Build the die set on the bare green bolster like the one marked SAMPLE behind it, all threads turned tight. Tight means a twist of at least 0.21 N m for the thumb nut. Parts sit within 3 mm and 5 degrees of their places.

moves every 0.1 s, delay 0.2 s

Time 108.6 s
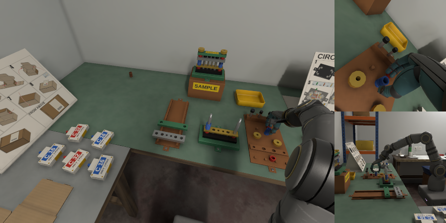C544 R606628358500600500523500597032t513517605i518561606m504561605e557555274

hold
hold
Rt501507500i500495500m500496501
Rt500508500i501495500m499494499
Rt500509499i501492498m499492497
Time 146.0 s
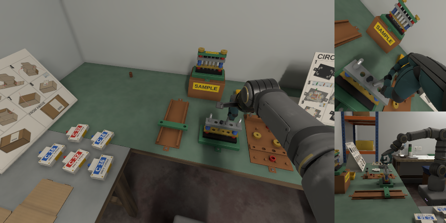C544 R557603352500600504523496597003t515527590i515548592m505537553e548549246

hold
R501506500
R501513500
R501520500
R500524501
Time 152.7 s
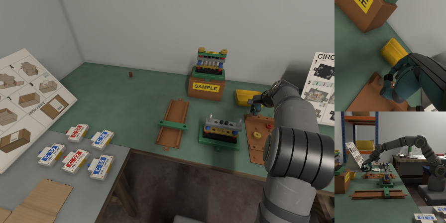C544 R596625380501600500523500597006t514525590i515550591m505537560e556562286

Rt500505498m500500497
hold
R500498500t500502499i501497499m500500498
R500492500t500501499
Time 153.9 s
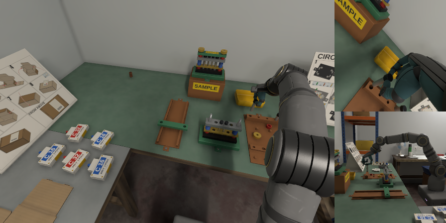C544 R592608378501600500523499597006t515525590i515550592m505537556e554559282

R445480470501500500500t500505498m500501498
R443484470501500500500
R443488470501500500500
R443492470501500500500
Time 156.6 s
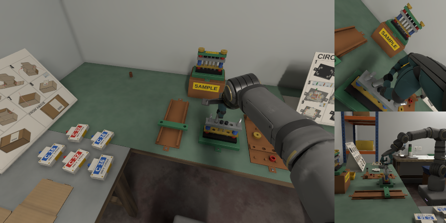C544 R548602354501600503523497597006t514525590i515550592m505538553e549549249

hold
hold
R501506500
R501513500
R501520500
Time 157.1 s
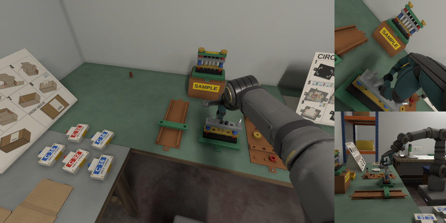C544 R548603354501600503523497597006t514525590i515550592m505538553e549549249

R501523501500500501500
R501523501
R501519500
R500512500
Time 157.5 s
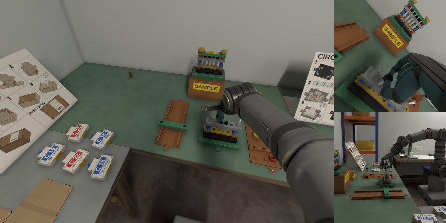C544 R548609354501600503523497597006t514525590i515550592m505538553e548549250

hold
hold
hold
hold
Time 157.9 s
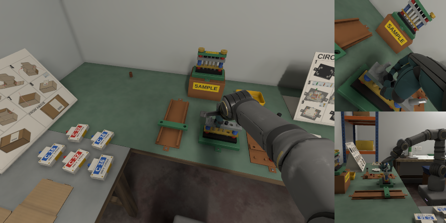C544 R548614354500600503523498597006t514525590i515550592m505538553e548549251

Rt500502499i501497499
Rt501500500i500499500
Rt500499500i500501500
Rt500498500i500502500
Rt499497499i500502499
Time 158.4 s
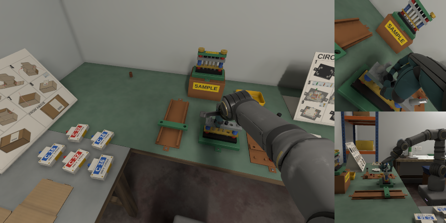C544 R548614354500600503523498597007t514525590i515550592m505538553e548549251

R501498500t499497499i499503499
R501491500t499494500i499508499m500499503
R503483501t500497501i499507500m500500505
R513475504499500499500m500500505
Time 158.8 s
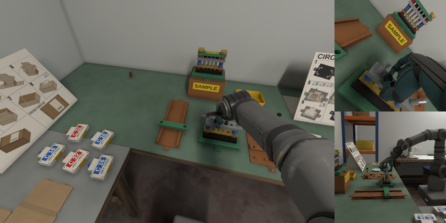C544 R548614354500600503523497597011t514522590i515553592m505538553e548549251

R526473507m500500505
R543477511499500498500m500499504
R556484515499500497500m500499504
R565491517499500496500
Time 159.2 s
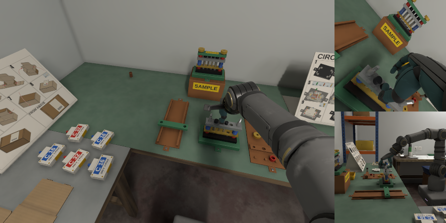C544 R552607355501600502523498597017t514519591i514560591m505538558e548549251

R568497518498500496500
R569501517498500495500
R569505517499500495500
R568508517499500495500
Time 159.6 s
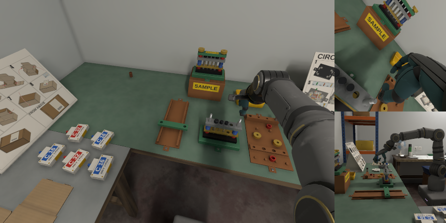C544 R572603361504600500523499597017t514519591i514560591m505537562e548550258

R568511518499500496500
R568514518499500496500
R566518517499500496500
R562522516499500496500
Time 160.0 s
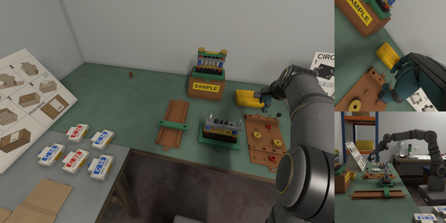C544 R595605367509600498523500597017t514519591i514560591m505537562e551554272

R555525514499500496500
R540525510
R525522506
R512514503
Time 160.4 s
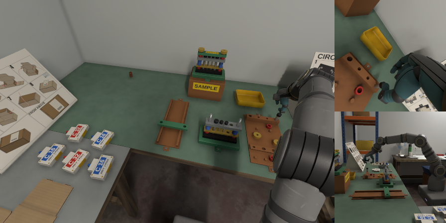C544 R616612372514599496523501597017t514519591i514560591m505537562e560562285

hold
hold
hold
hold
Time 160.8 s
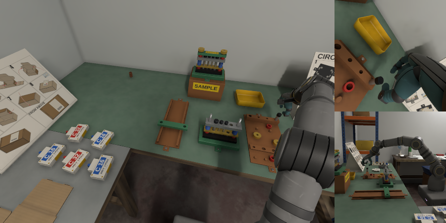C544 R623618374515599496523500597017t514519591i514560591m505537562e564566289

hold
hold
R499499499
hold
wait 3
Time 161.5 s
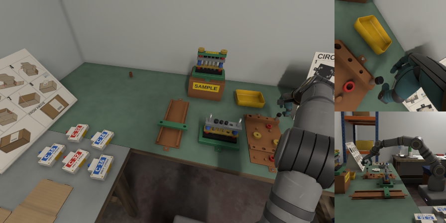C544 R623618374515599496523500597017t514519591i514560591m505537562e564565288

R501507500
R500513500
R500518500
R500517500
R500512500500501499500
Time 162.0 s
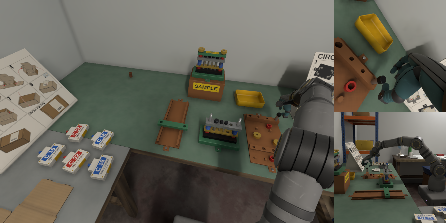C544 R623621374515599496523500597017t514519591i514560591m505537562e564565288

hold
R500502500
R500500500500500500500
hold
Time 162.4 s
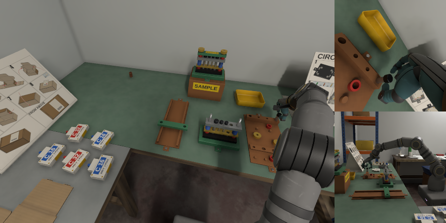C544 R623624374516599496524500597017t514519591i514560591m505537562e564566289

hold
Rt501505499i501495500
hold
Ri501495500
Rt500502500i500495500
Ri500495500
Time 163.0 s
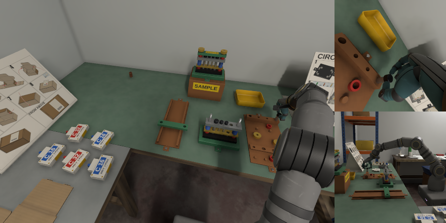C544 R623624374516599496524500597011t515523590i515556592m505537562e564566289

Rt500502500i500495500
Rt500503500i501495500
Rt500500499i500499499
Rt500502499i500497498m500500498
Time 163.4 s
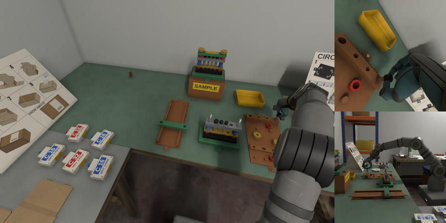C544 R623624374516599496524500597007t514524591i515551592m505537562e564566289

Rt501505498i501496497m500500497
hold
Rt501506498i501494498m500500497
Rm500500497
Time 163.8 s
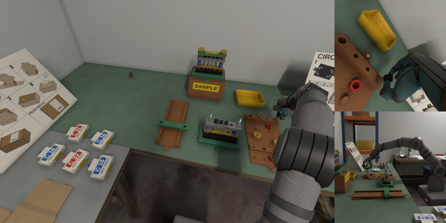C544 R623625374516599496524500597006t515525590i515550591m506537560e564566289

hold
Rm500500497
hold
R501498500
R501491500m500500498
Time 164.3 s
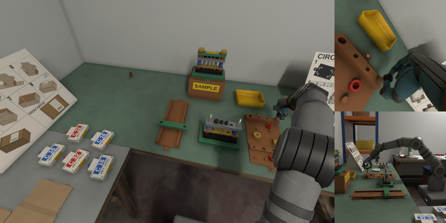C544 R623624374516599496524500597006t515525590i515550592m506537556e564566289

R501482500
R500472500
R498465499m500501498
R489464496
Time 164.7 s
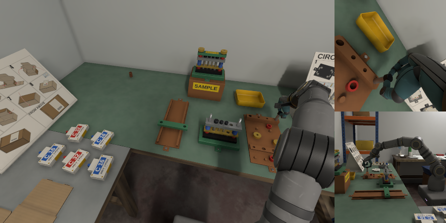C544 R623621374516599496524500597006t515525590i515550592m506537554e564565289

R478466492
R462467486501500500500
R451469481
R443470478501500500500
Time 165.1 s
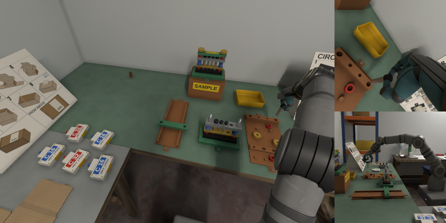C544 R618609372516599496524500597006t515525590i515550592m506538552e561563286

R440472478
R439474477501500500500
R438475477
R437477477501499500500
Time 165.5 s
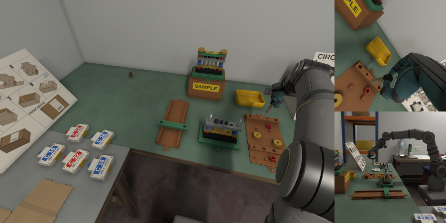C544 R599599365516599498524498597006t515525590i515550592m506538552e552554273

R437479477
R439482478501500500500
R443486479
R455495484
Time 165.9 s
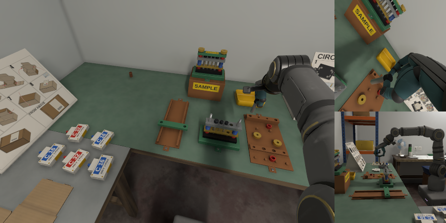C544 R577592357517599500523497597006t515525590i515550592m506538552e549550257

R469504489500500500500
R484518494
R494527498
R499530499
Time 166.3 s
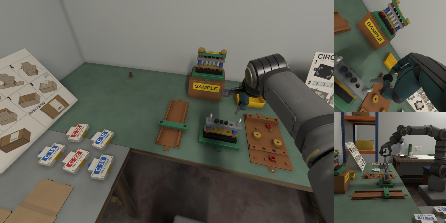C544 R563590352517599500523496597006t515525590i515550592m506538552e549549248

R500526500
R500517500
hold
hold
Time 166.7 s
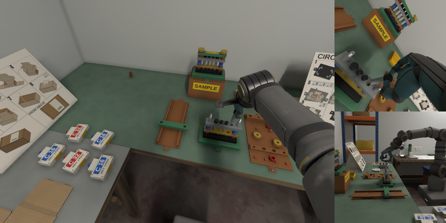C544 R562600351517599500523496597006t515525590i515550592m506538552e549549247

hold
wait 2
R502501500499500501500
R502503500498500501500
R502505500
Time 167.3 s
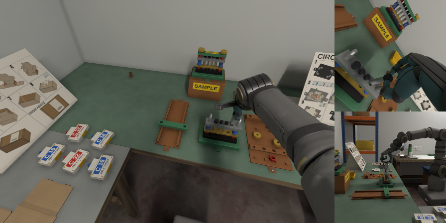C544 R562601351517599500523496597006t515525590i515550592m506538552e549549247

R501506500
R501505500
hold
hold
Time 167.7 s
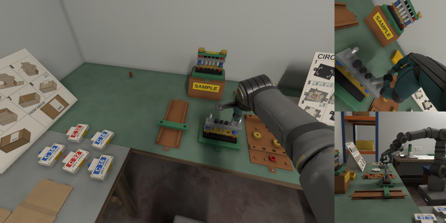C544 R562603351516599498523498597006t515525590i515550592m506538552e549549247

hold
R500505500
R500512500
R501520500
R501524501
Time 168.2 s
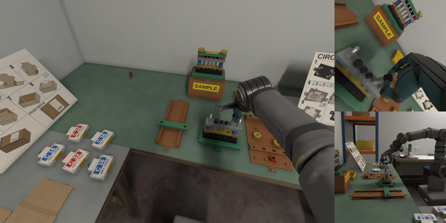C544 R562604351516599499523498597006t515525590i515550592m506538552e549549247

R501523501
R500519500
R500512500
hold
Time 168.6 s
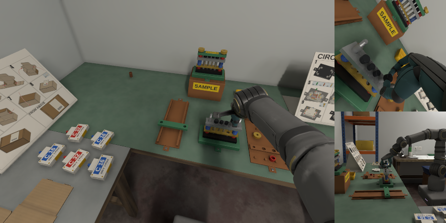C544 R562611351516599498523498597006t515525590i515550592m506538552e549549249

hold
R501500500
hold
hold
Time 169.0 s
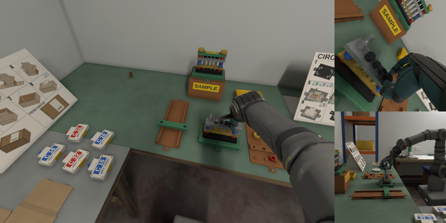C544 R562614351516599499523498597006t515525590i515550592m506538552e549549249

hold
Rt500504499i501495498
Rt500501499i500498499
Rt500499500i500501500
Rt500499500
Rt500498500i500502500
R501498500t500497500i500502500
R501492500t499494499i499507499m500500502
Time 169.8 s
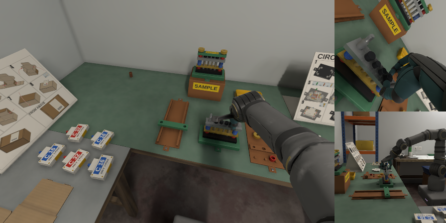C544 R562614351516599499523498597008t515524591i515552592m506538552e549549249

R501483501t499493500i499509499m500499505
R503470502500502501500t499496500
R507461502501504501500m500500505
R513464504502508502500m500500505
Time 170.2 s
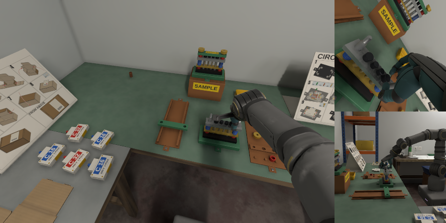C544 R562612351516599499523498597016t514519590i514557592m506537554e549549249

R520474506503512503500m500500505
R526486508503517504500
R530495509504520504500
R533502509505522504500
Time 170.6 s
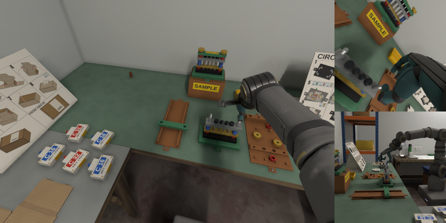C544 R566600352514599499531496595020t514517590i514562591m506537561e549549249

R534507510505522504500
R534511510505522505500
R534513510505522505500
R534515510505522505500
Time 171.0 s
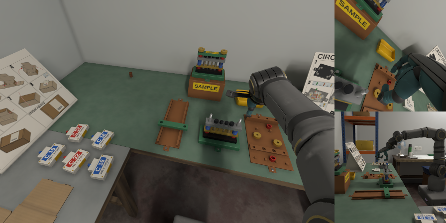C544 R576600355509600501553494584020t514517590i514562591m506537562e548549254

R534517510505522504500
R534519510505522504500
R534520510505523504500
R534522509505523505500e498508529
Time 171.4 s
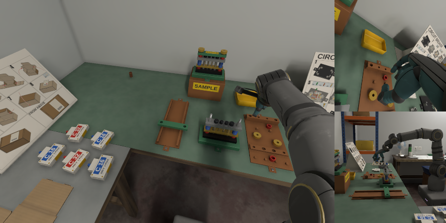C544 R587605359503600505574494567020t514517590i514562591m506537562e549550261

R534523509505522505500
R533524510505522504500
R533526510505522504500
R532527509505521504500
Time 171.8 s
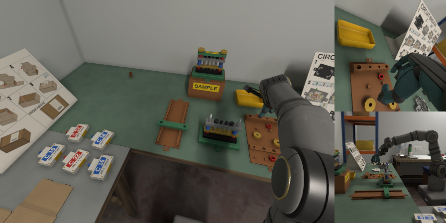C544 R598612362500599511589496545020t514517590i514562591m506537562e548553271

R529527508505519504500
R523524506504515503500
R516520504503511502500
R509512502
